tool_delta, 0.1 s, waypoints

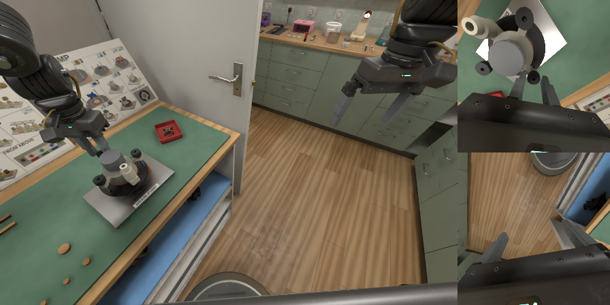R 296 234 313, 0 100 0, -100 0 -6, 110. L -362 357 327, 0 100 0, -100 0 -3, 31. Camera 1359, 0 74 67, 100 0 0

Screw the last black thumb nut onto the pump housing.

R500500500500500500500 L501500501500500494500
